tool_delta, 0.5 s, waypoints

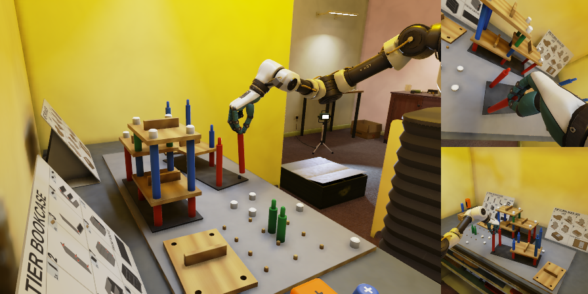R 74 247 1005, -1 100 1, -97 -1 -24, 0, tips 15 39 123, 24 52 125, 5 55 125, -10 43 56, -22 42 51. Base. Camera 450, 0 30 96, 100 -1 0

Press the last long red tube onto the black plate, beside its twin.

R501500500t500514494i498494497m500491495r500499500l500500500 B500500500
